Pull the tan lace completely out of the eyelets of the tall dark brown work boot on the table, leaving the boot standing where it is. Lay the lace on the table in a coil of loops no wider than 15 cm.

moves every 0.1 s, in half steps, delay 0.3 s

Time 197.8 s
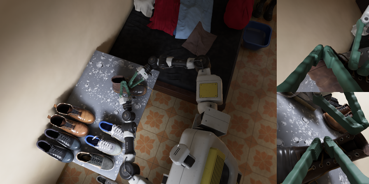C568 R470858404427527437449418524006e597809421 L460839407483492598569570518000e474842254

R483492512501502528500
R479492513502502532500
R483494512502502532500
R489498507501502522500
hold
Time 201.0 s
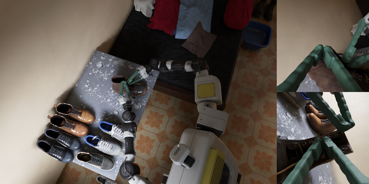C568 R466855409420506440476405522000e594817421 L460839407483492598569570518000e474842254

R514502512
R510504515
R508506517
R506510517
R502512520
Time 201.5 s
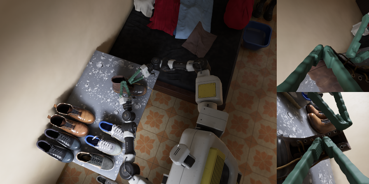C568 R470854411420506440476405522000e597817421 L460839407483492598569570518000e474842254

R498514518
R496514517
R495510511
hold
hold
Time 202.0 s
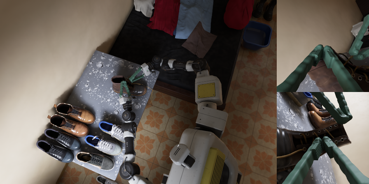C568 R471856415420506440476405522000e596818421 L460839407483492598569570518000e474842254

hold
hold
hold
hold
R502500496
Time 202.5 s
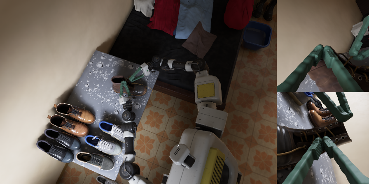C568 R471857416420506440476405522000e595819421 L460839407483492598569570518000e474842254

R503498492
R503498488
R503498490500500500510e506488501
R501500494500500500509
hold
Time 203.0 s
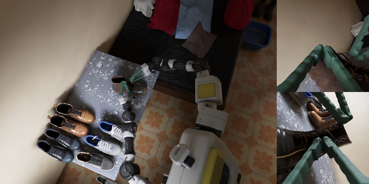C568 R471856415420506440476405522000e596818421 L460839407483492598569570518000e474842254

hold
hold
hold
R500502502
R507500505
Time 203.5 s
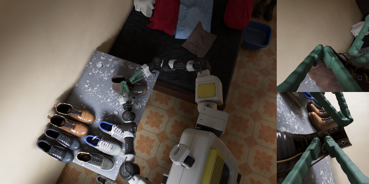C568 R472856413420506440476405522009e597817421 L460839407483492598569570518000e474843254

R513498508
R517496508
R518492502
R516488496
R513486494
R507492495
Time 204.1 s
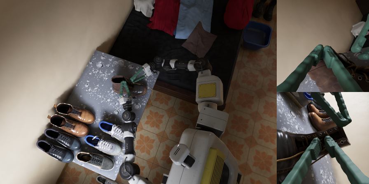C568 R475855414420506440476405522009e600816421 L460839407483492598569570518000e474843254

hold
hold
hold
hold
hold
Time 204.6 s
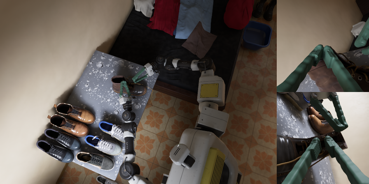C568 R478852413420506440476405522009e604814420 L460839407483492598569570518000e474843254

R492504501493512491500
R488506499486522484500
R490508499481526480500
R490510499481526478500
R488508499481526478500
R488508499483524480500
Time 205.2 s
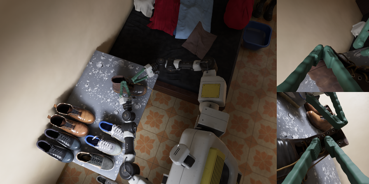C568 R476853412415509448472409531009e608814420 L460839407483492598569570518000e474843254

R490510499483524480500
R490508499481526480500
R490508497481526478500
R490510499483526478500
R490510499483526480500
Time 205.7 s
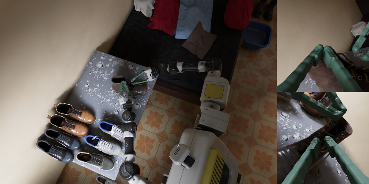C568 R474854412407519467466422553009e616812418 L460839407483492598569570518000e474843254

R488508499481524480500
R488508499481524478500
R488508497483524480500
R488510497486520484500
R484512500491514489500
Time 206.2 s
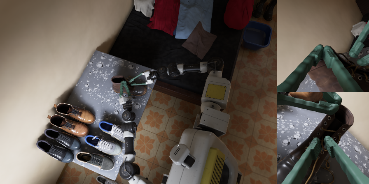C568 R471856411407532485468440573009e618811418 L460839407483492598569570518000e474843254

R480512500
R480512500498502498500
R488508501
hold
R496504502
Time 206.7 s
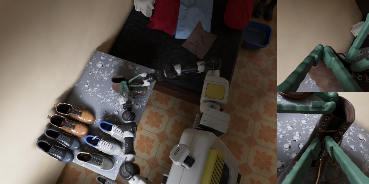C568 R467858410409541494472450582009e613810419 L460839407483492598569570518000e474843254

hold
hold
R496504500500500498491
hold
hold
hold
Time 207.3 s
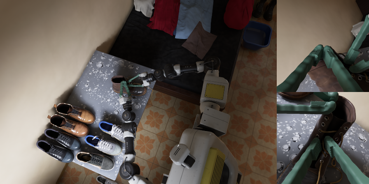C568 R467858410409541494472450582009e612810419 L460839407483492598569570518000e474843254

R497504504
hold
hold
hold
hold
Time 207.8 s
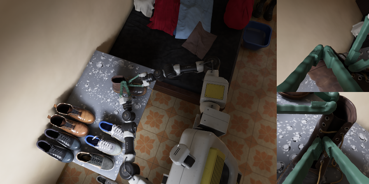C568 R467858410409542494472451582001e611810419 L460839407483492598569570518000e474843254

hold
R502500502500500500510
R508498503
R511496505
R511492509500500500495
R512488515
R510490517
hold
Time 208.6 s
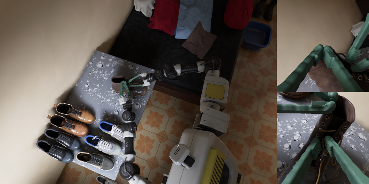C568 R468858410409542494472450582011e613810419 L460839407483492598569570518000e474843254

R500502504
hold
R498502502 L498502502500500500500
hold
hold
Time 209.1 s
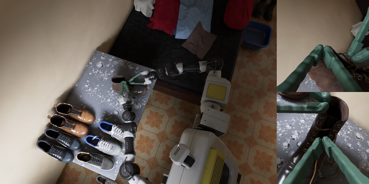C568 R470855412409542494472450582000e616810418 L460839407483492598569570518000e474843254

hold
hold
hold
hold
hold
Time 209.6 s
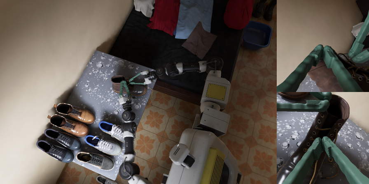C568 R470855412409542494472450582000e616810418 L460838407483491598569570518000e474842254

R500502498501488506510
R500502496502476514500
R500502498502470518500
R502500498502470518500
R502502496502470516500
R501500494502470516500
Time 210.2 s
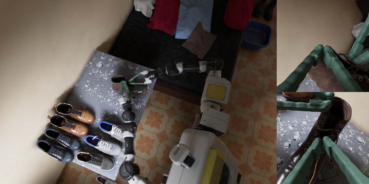C568 R470855412408538487467448579007e616810418 L460838407483491598569570518000e474842254

R499500494502470518500
R502502496500470518500
R502502496500470516500
R502500496502470516500
R502500496502470518500
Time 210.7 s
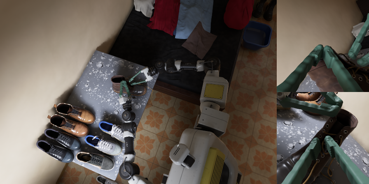C568 R471855410411524462455440567010e612812419 L460838407483491598569570518000e474842254

R502500496502470518500
R502502496502472516500
R500502496502472516500
R494506497501482510500
R488508497498492504500
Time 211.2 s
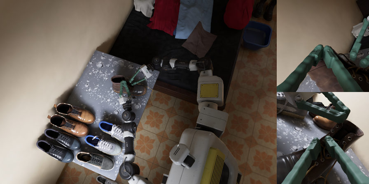C568 R472854409422511438449432552010e600816421 L460838407483491598569570518000e474842254

R486506500
R484508500
R482508500
R484508500
R490506501
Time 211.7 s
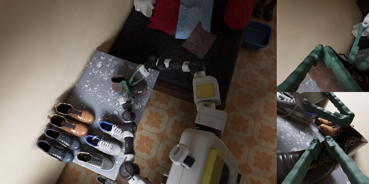C568 R470855408431506428447427544010e590821421 L460838407483491598569570518000e474842254

hold
hold
R498502502500500500495
R498502502500500500495
R498502500500500500495
hold
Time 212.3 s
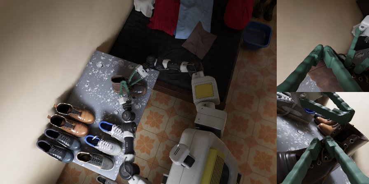C568 R467856408431506428447427544010e587822420 L460838407483491598569570518000e474842254

hold
hold
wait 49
R502500502
R506500503
R509498505
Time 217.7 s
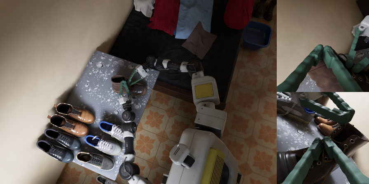C568 R467856408431506428447427544002e587822420 L460838407483491598569570518000e474842254

R511498505
R511496509
R514496514
R516496518
R517498520
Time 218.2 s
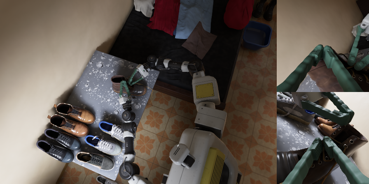C568 R469856408431506428447427544002e589822420 L460838407483491598569570518000e474842254

R515498520
R513498523
R511498525
R508500529
R506502530
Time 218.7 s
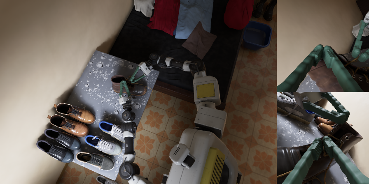C568 R473854413431506428447427544002e591821421 L460838407483491598569570518000e474842254

R505500526
R504500516
hold
hold
hold
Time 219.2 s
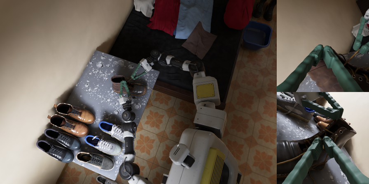C568 R476854420431506428447427544002e590823420 L460838407483491598569570518000e474842254

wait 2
R501496494502508498500
R504490483502518496500e551456504
R505486477502522496500
R501490478502522496500 L500512502
R497496476502522496500
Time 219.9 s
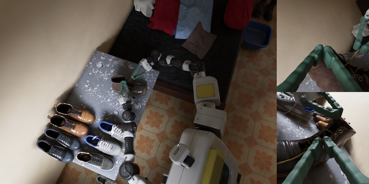C568 R476854419430507429448427545002e592822421 L460838407483491598569570518000e474842254

R495498478502522496510
R496500486502514496500
hold
R498502502
hold
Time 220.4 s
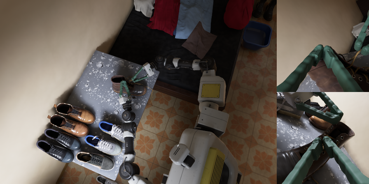C568 R476851412417510445456428554002e608813420 L460838407483491598569570518000e474842254

hold
R500500502
R511498505
R521496509
R523492507500506498500
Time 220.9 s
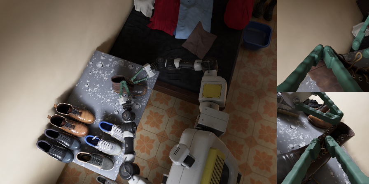C568 R476851412416512447456429555012e609813420 L460838407483491598569570518000e474842254

R520490500500514498500
R519486492502520496500
R517488488503522494500
R509492491502516496500
hold
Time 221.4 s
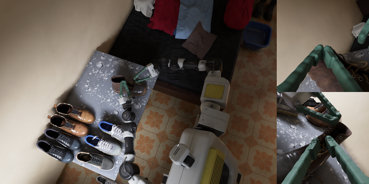C568 R481849412413513453459429557012e617812418 L460838407483491598569570518000e474842254

hold
hold
R498504500514496502500 L500516504
R498506500529494505500 L500518504
R496508500535494506500 L500522504
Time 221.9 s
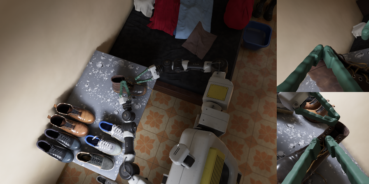C568 R483847411409515462463429560012e625811416 L460838407483491598569570518000e474842254

R496508500535494506500 L500524504e508514499
R496508498535492504500 Le508514499
R496508500535492504500
R496508500535494504500
R496510500535494504503
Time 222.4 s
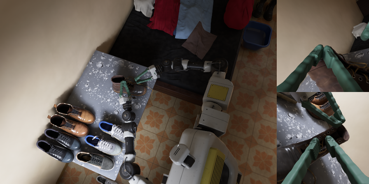C568 R482848410410521462464414537012e624811416 L460839407483490598569570519000e474843254

R496508500535494506500
R496508500535494506500
R496508500535494504500
R496508500535494504495
R496508500533492506500
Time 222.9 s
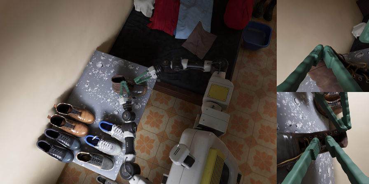C568 R481849410411529465467406505015e624810416 L460839407483490598569570519000e475844254

R496508500533492506500
R494508503535494504500
R494506501535494504500
R496508500535494504500
R496508500535494506500
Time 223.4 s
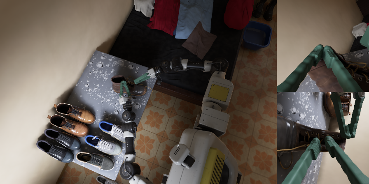C568 R481851409411535470473408472010e624810416 L460839407483490598569570519000e475844254

R496506502535494506500
R496506500533494506500
R496508500533494504500
R496508500535494504500
R494506501535492506500
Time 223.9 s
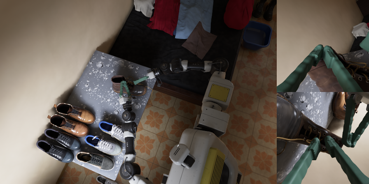C568 R480852409411540477480421442010e624810416 L460839407483490598569570519000e475844254

R496508502535492506503
R496508502535494504500
R496506500533494504500
R494506501533494506496
R494508501535494506500
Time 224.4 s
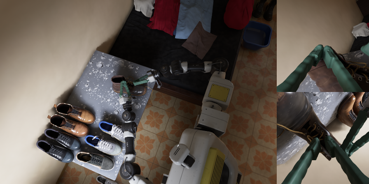C568 R479854409410542485488444418012e624810416 L460839407483490598569570519000e475844254

R496508500535494504500
R496506500535494506500
R496506502533494506500
R496508502533492504500
R496506500535492504500
